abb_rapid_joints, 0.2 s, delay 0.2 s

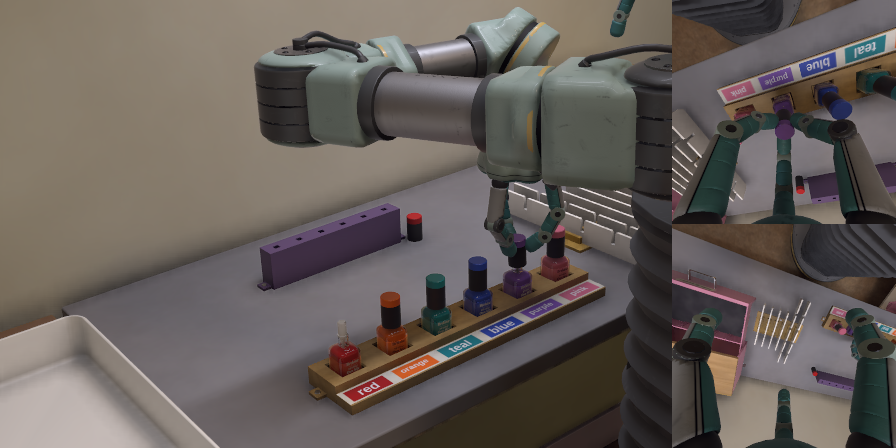R joints 109 32 -80 106 -116 131 121, 433 -130 300, 0 0 -100, 0 100 0, 142, tips 0 -82 147, 71 41 147, -71 41 147. L joints 87 37 -91 125 -128 108 167, 395 134 90, 0 0 -100, -40 92 0, 17, tips 0 17 146, 13 -8 146, -15 -9 145. Torso joints 307. Base. Camera -531 749 616, 85 -34 -41, -40 -91 -6
T_ROB_R: MoveAbsJ [108.7,32.2,-80.1,106.4,-116.2,130.8,120.8], vmax, fine, tool0;
T_ROB_R: g_MoveTo 142.1;
T_ROB_R: Set_thumb [0.0,-81.8,146.7];
T_ROB_R: Set_index [70.7,40.8,146.7];
T_ROB_R: Set_middle [-70.7,40.8,146.7];
T_ROB_L: MoveAbsJ [87.4,36.8,-91.4,124.6,-127.8,107.6,167.2], vmax, fine, tool0;
T_ROB_L: g_MoveTo 17.1;
T_ROB_L: Set_thumb [0.0,16.7,145.9];
T_ROB_L: Set_index [13.3,-7.9,145.6];
T_ROB_L: Set_middle [-15.2,-8.7,145.3];
Set_torso [306.9];
Set_base [0.0,0.0,0.0];

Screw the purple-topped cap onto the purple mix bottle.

T_ROB_R: MoveAbsJ [108.7,32.2,-80.2,106.3,-116.2,130.8,120.8], vmax, fine, tool0;
T_ROB_L: MoveAbsJ [90.8,36.3,-96.6,124.3,-124.5,102.0,135.9], vmax, fine, tool0;
T_ROB_L: g_MoveTo 1.6;
T_ROB_L: Set_thumb [0.0,9.6,142.8];
T_ROB_L: Set_index [5.2,-3.7,141.5];
T_ROB_L: Set_middle [-7.9,-3.8,141.4];
